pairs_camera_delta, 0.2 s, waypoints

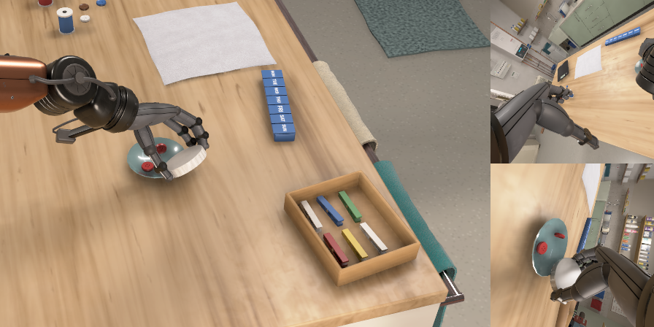R -94 -5 1200, 53 81 26, 52 -55 65, 61, tips 13 3 105, 17 76 106, 3 78 105, -10 73 102. L -348 -212 1104, -5 73 69, -47 59 -66, 81, tips 13 10 103, 18 -89 104, 3 -89 105, -11 -90 102. Camera 1629, 5 -73 -69

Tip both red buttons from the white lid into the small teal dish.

R: position x=+0 y=+0 z=-1 grip=-15 thumb thumb_x=+1 thumb_y=+12 thumb_z=+0 index index_x=+0 index_y=-10 index_z=+0 middle middle_x=+0 middle_y=-2 middle_z=+0 ring ring_x=+0 ring_y=+0 ring_z=+0 | L: position x=+0 y=+0 z=+0
